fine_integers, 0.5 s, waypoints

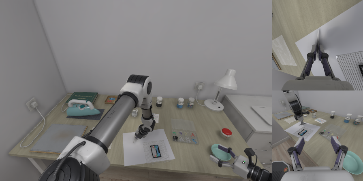R 653 94 183, 3 97 -25, 100 -3 0, 82. L 482 512 20, -7 43 -90, 41 -81 -42, 7. Camera 113 69 791, 53 65 -54, 77 -64 0
65333,9353,18336,-14152,-13744,-11044,8175,48204,51201,1990,-26289,-5874,-356,719

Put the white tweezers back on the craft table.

65377,9407,18294,-14156,-13748,-11038,8174,49432,56270,1639,-26578,-4191,-683,581
